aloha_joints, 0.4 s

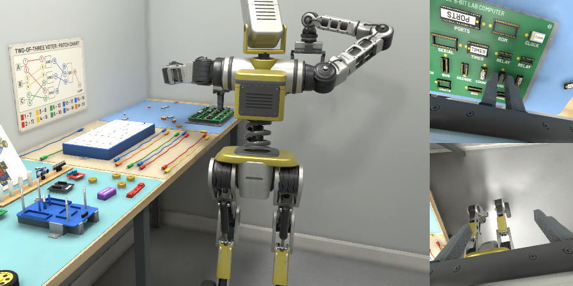R joints 133 49 -97 120 -53 99 -108, 309 -171 266, 0 -1 -100, 0 -100 1, 110. L joints 76 41 -75 87 -101 95 -56, 503 221 44, 0 0 -100, 99 -16 0, 14. Torso joints 328. Base. Camera -1616 -80 536, 94 14 -30, 16 -99 2
[1.333, 0.723, -1.306, 1.516, -1.759, 1.665, -0.974, 0.13, 2.322, 0.852, -1.693, 2.089, -0.925, 1.722, -1.888, 1.00, 0.328, 0.000, 0.000, 0.000]

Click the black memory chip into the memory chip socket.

[1.350, 0.882, -1.253, 1.631, -1.708, 1.723, -0.762, 0.36, 2.321, 0.853, -1.693, 2.089, -0.925, 1.722, -1.888, 1.00, 0.328, 0.000, 0.000, 0.000]
